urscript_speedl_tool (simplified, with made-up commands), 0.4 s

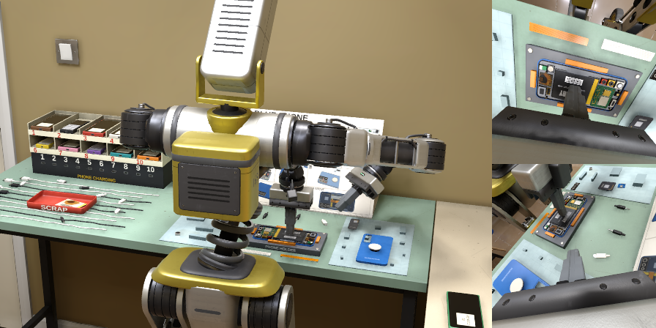R 276 793 1844, -71 65 -29, -38 0 93, 0. L 130 828 1765, 0 100 0, -96 0 28, 0. Base. Camera 871, 0 34 94, 100 -1 0

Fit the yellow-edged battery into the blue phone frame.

right: speedl(in_tool([0.000, 0.000, 0.000, 0.00, 0.00, 0.00]), a=5)
right: rq_move(255)
left: speedl(in_tool([0.000, 0.002, 0.030, 0.00, 0.00, 0.00]), a=5)
left: rq_move(255)
set_base([0.000, 0.000, 0.000])
